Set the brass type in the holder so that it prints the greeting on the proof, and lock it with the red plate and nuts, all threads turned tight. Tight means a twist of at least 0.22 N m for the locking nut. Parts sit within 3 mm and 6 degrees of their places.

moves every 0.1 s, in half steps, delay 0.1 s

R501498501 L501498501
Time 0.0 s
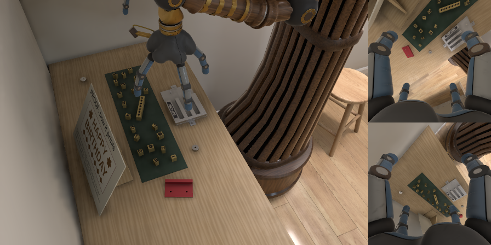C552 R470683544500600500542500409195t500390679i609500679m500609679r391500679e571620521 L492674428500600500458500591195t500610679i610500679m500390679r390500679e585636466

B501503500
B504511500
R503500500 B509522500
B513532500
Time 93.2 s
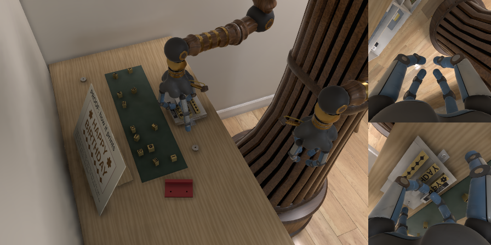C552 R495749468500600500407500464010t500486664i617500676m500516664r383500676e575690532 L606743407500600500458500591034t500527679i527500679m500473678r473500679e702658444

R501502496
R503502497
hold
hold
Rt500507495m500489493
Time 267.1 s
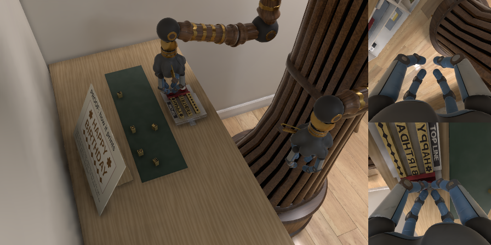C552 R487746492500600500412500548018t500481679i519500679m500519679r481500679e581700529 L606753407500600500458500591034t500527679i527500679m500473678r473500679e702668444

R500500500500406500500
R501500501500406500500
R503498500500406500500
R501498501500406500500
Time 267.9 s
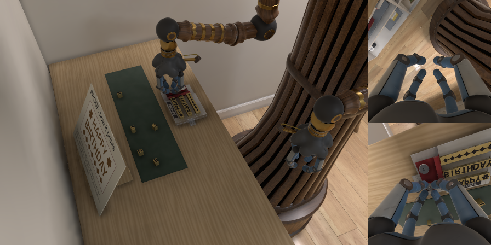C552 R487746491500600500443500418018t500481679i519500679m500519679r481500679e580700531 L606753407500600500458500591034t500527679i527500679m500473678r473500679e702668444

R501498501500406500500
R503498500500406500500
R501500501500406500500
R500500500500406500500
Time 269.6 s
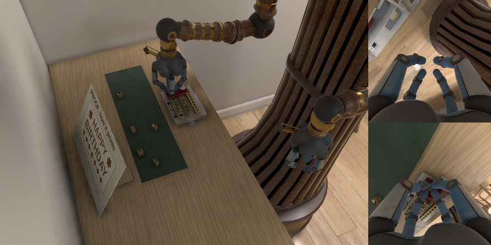C552 R487746491500600500598500518017t500482679i519500679m500519679r481500679e578700534 L606753407500600500458500591034t500527679i527500679m500473678r473500679e702668444

R503508500t500505500i494500500m500495500r506500500
R501510501500508500500t500506500i494500500m500494500r506500500
R500510503500542500500t500506500i499500499m500494500r506500500
R502512504500576500500t500506499m500493499r507500499
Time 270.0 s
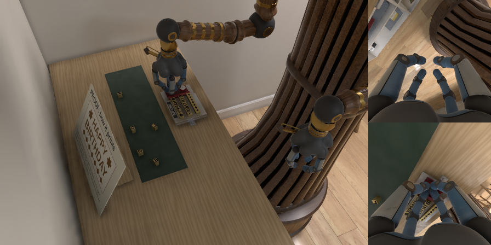C552 R487746491500600500599500512006t500489679i515500681m500514680r486501680e579699534 L606753407500600500458500591034t500527679i527500679m500473678r473500679e702667444

R500514503500594500500t500503499i495500498m499495498r508499498
R502514504501598499500t500514491i479500488m499480487r520499487
R502514504501598499500t500524483i465500476m498466474r533499474
R502514504501598499500t500531477i457500466m498458465r541499465
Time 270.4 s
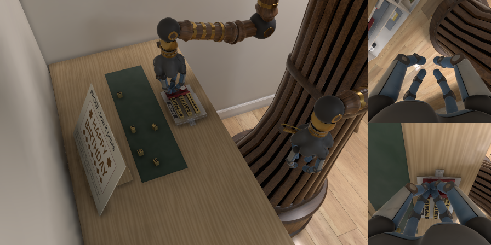C552 R487746491500600499589500454004t500489680i514500680m502513680r488501681e579700534 L606753407500600500458500591034t500527679i527500679m500473678r473500679e702667444

R502514504501598499500
R502514504501598499500t500530478
R502514504501596499500
R502514504500596500500
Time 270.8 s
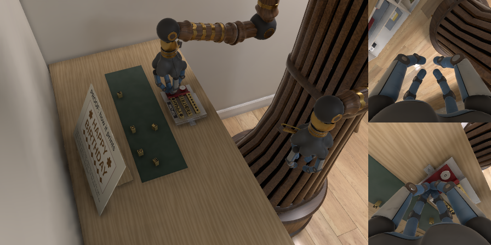C552 R487746491500600500535500406004t500489680i514500680m502513680r488501680e579700532 L606753407500600500458500591034t500527679i527500679m500473678r473500679e702668444

R502514504500598500500
R503514503501598499500
R503514503501598499500
R503514503500598500500
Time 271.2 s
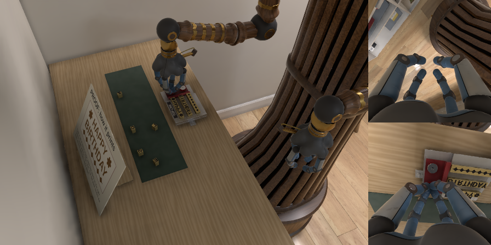C552 R487746491500600500463500407004t500489680i514500680m502513680r488501680e580700531 L606753407500600500458500591034t500527679i527500679m500473678r473500679e702668444

R503514503500596500500
R503514503501596499500
R503514503501598499500
R501514501500598500500
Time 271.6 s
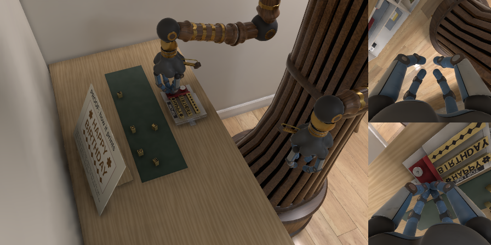C552 R487746491500600500407500464004t500489680i514500680m502513680r488501680e580700530 L606753407500600500458500591034t500527679i527500679m500473678r473500679e702668444

R501514501500598500500
R501514501500598500500
R501514501501596499500
R501512501501596499500
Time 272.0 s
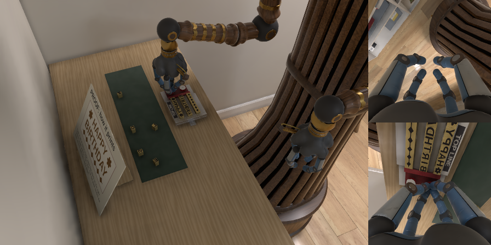C552 R487746491499600500404499527004t500489680i514500680m502513680r488501680e581700530 L606753407500600500458500591034t500527679i527500679m500473678r473500679e702668444

R501512501500598500500
R500512500500598500500
R500512500500598500500
R500512500500596500500
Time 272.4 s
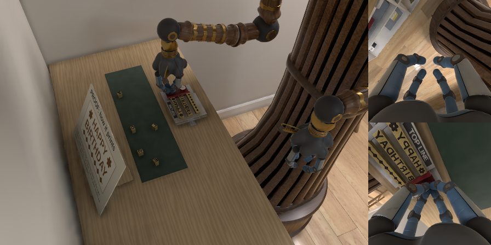C552 R487746491500600500447500584004t500489680i514500680m502513680r488501680e581700529 L606753407500600500458500591034t500527679i527500679m500473678r473500679e702668444

R499512501500596500500
R499512501499598499500
R499512501499598499500
R499512501500598500500
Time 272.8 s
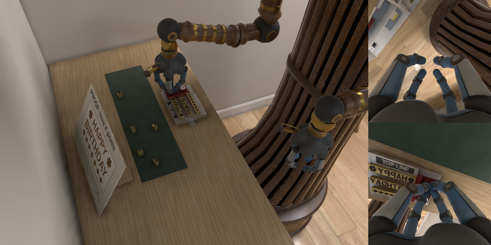C552 R487746491500600500526500597004t500489680i514500680m502513680r488501680e582700527 L606753407500600500458500591034t500527679i527500679m500473678r473500679e702668444

R499512501500598500500
R499512501500594500500
R500512503500564500500
R500512503500526500500
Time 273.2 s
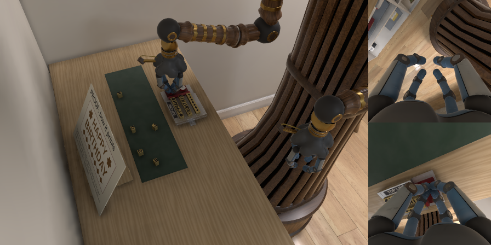C552 R487746491500600500578500563004t500489680i514500680m502513680r488501680e582700527 L606753407500600500458500591034t500527679i527500679m500473678r473500679e702668444

hold
hold
R499506504t500529479i459500468m498460468r539499468
R499500504500494500500t500517487i472500480m498474480r525499480
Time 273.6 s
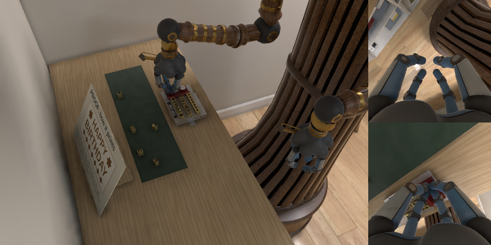C552 R487746491500600500584500554004t500489680i514500680m502513680r488501680e582700527 L606753407500600500458500591034t500527679i527500679m500473678r473500679e702668444

R499498504500462500500t500501496i493500494m498495494r504499494
R500498503500426500500t500493499i504500499m498506499r494499499
R499498501500408500500t500492500i506500499m499507499r494499499
R500496500500404500500t500492501i506500500m500507501r494500500
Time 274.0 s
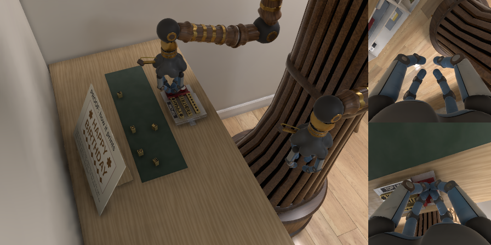C552 R487746491500600500550500586013t500483678i516500678m500516678r484500678e582700527 L605753407500600500458500591034t500527679i527500679m500473678r473500679e702668444

R501498501500404500500t500498501i504500501m500503501r497500501
R501500501500406500500i501500501
R501500501500406500500
R501500499500404500500
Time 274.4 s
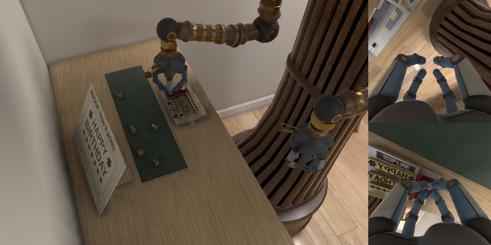C552 R487746491500600500480500598018t500481679i520500679m500519679r481500679e582700528 L605753407500600500458500591034t500527679i527500679m500473678r473500679e702667444

R500500500500406500500
R500500500500406500500
R501500501500406500500
R501500501500406500500
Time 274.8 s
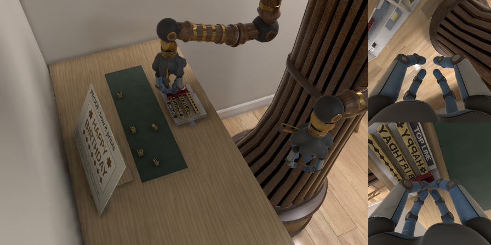C552 R487746491500600500426500567018t500481679i519500679m500519679r481500679e581700528 L606753407500600500458500591034t500527679i527500679m500473678r473500679e702668444

R501500501500406500500
R500498500500404500500
R501498499500404500500
R501500501500406500500
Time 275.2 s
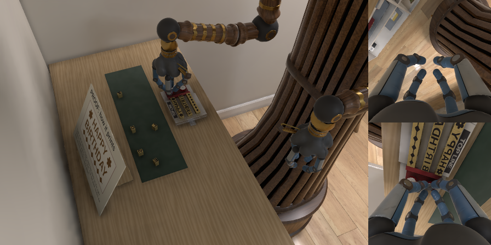C552 R487746491500600500400500500018t500481679i519500679m500519679r481500679e581700529 L606753407500600500458500591034t500527679i527500679m500473678r473500679e702668444

R501500501500406500500
R500500500500406500500
R500500500500406500500
R501500501500406500500
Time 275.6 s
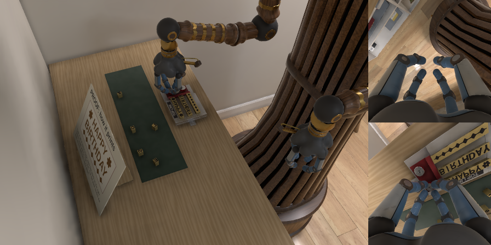C552 R487746491500600499431500428018t500481679i519500679m500519679r481500679e581700530 L606753407500600500458500591034t500527679i527500679m500473678r473500679e702668444

R501498501500406500500
R500498500501406501500
R500500500501412501500
R503500500500446500500
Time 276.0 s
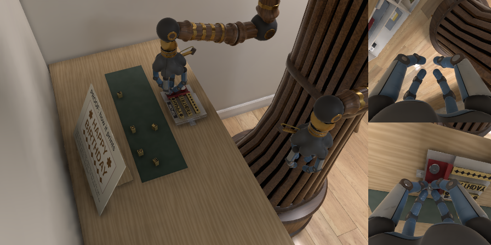C552 R487746491500600500495500400018t500481679i519500679m500519679r481500679e580700531 L606753407500600500458500591034t500527679i527500679m500473678r473500679e702668444

R503500500500482500500
hold
R500498500500500500500
hold
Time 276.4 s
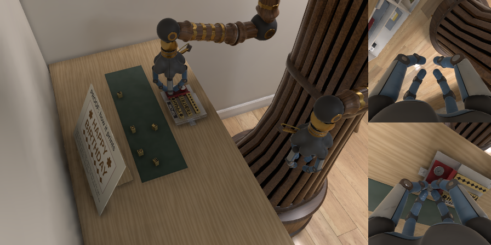C552 R487746491500600500503500400018t500481679i519500679m500519679r481500679e580700531 L606753407500600500458500591034t500527679i527500679m500473678r473500679e702668444

R501500501t500504500i497500500m500497500r503500500
R501504501t500506500i495500500m500495500r506500500
R500506500t500506500i494500500m500495500
R500508500t500506500i494500500m500494500r506500500
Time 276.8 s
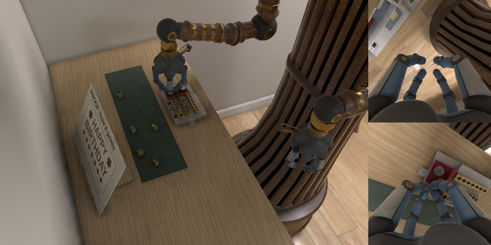C552 R487747491500600500503500400011t500486679i516500679m500516679r484500680e580700531 L606753407500600500458500591034t500527679i527500679m500473678r473500679e702668444

R501510501500508500500t500506499i493500499m500494499r507500499
R500512503500542500500t500507499i492501499m500493499r508501499
R500512503500578500500i491501498m500492498r509501498
R500514503501594499500t500505497i491501495m499493496r509500495
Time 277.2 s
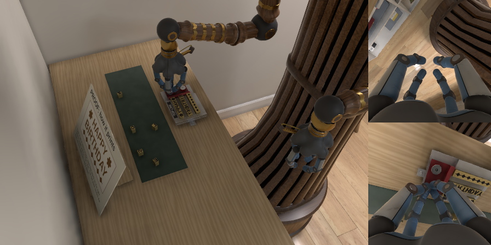C552 R487746491499600500473499404004t500490681i514499681m501514681r487500681e580700531 L606753407500600500458500591034t500527679i527500679m500473678r473500679e702667444

R500516503501598499500t500515490i476501484m499477485r524500484
R500516503500598500500t500525481i463501471m498464472r537499471
R500514503500598500500t500530478i457501465m498458466r543499465
R500514503500598500500e502502504
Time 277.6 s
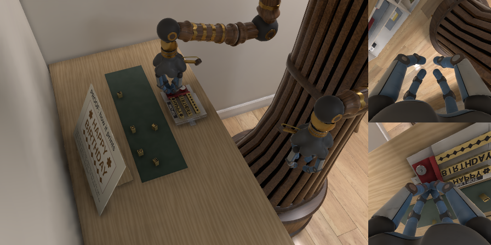C552 R487746491500600500421499439004t500490680i513499681m502513680r488501681e581700530 L606753407500600500458500591034t500527679i527500679m500473678r473500679e702668444

R500514503501598499500t500530478
R500514503501598499500
R500514503500600500500
R500514503500600500500
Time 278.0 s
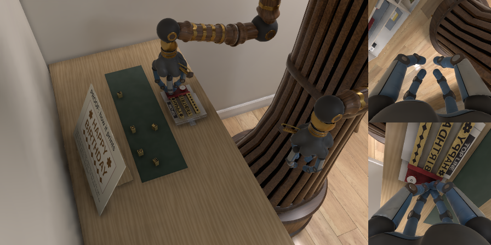C552 R487746491500600500400500509004t500489680i513499681m502513680r488501681e580700530 L606753407500600500458500591034t500527679i527500679m500473678r473500679e702668444

R500514503500598500500
R499514501500598500500
R499514501501598499500
R499514501499598499500
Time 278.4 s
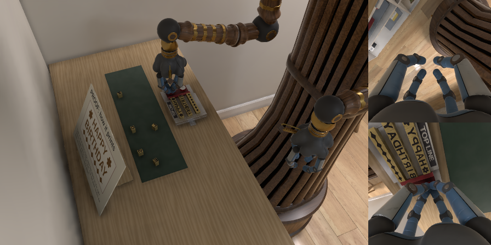C552 R487746491500600500440500580004t500490680i513499681m502513680r488501681e581700529 L606753407500600500458500591034t500527679i527500679m500473678r473500679e702668444

R500514503500598500500
R500514503500598500500
R500514503500598500500
R500514503500600500500
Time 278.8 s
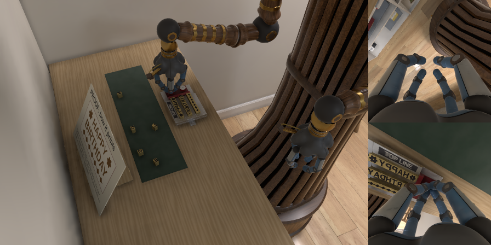C552 R487746491500600500500500600004t500489680i513499681m502513680r488500681e581700528 L606753407500600500458500591034t500527679i527500679m500473678r473500679e702668444

R500514503500600500500
R500514503500598500500
R500514503500590500500
R500514503500558500500
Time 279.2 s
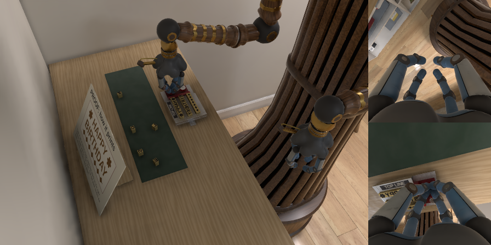C552 R487746491500600500567500574004t500490680i513499681m502513680r488501681e582700527 L606753407500600500458500591034t500527679i527500679m500473678r473500679e702668444

hold
hold
hold
R500506503t500527481i461501469m498462470r539499469
R500500503500494500500t500514489i477501483m498477483r522499483
